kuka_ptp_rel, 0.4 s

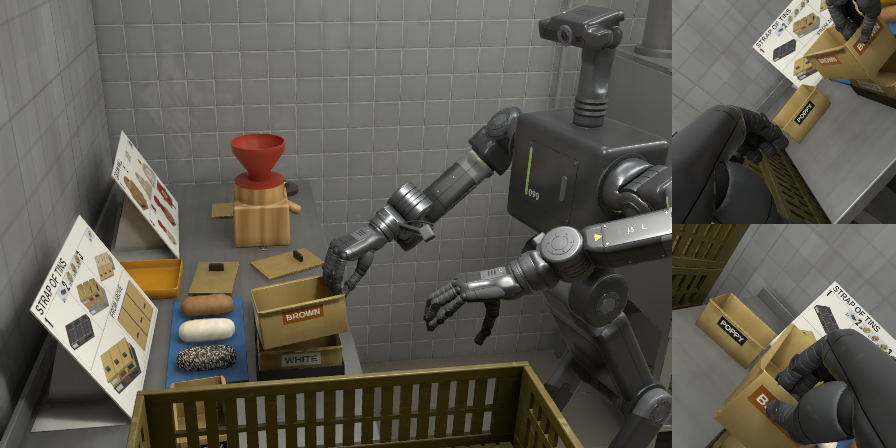R joints 45 11 -47 107 2 -88 44, 534 -11 213, 33 4 -94, 94 10 33, 0, tips 17 43 124, 22 56 126, 4 53 125, -12 50 121, -27 52 109. L joints -27 115 14 129 43 -18 59, 434 250 258, 31 -10 -95, -80 51 -32, 71, tips 15 -4 125, 21 -90 126, 4 -90 125, -12 -91 122, -27 -92 108. Torso joints 380. Base. Camera 1010 1111 900, -35 -84 -41, -93 38 1

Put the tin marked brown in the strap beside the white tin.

R: PTP_REL {A1 -6.03, A2 9.86, A3 6.41, A4 9.25, A5 1.99, A6 -3.33, A7 1.27}
R: GRIP(0.2)
R: SET_thumb({thumb_x -1.1, thumb_y -1.0, thumb_z 1.0})
R: SET_little({little_x 0.6, little_y -2.0, little_z -0.7})
L: PTP_REL {A1 -0.21, A2 -0.17, A3 0.02, A4 -0.09, A5 -0.17, A6 0.07, A7 -0.06}
L: GRIP(71.4)
SET_torso({t1 0.9})
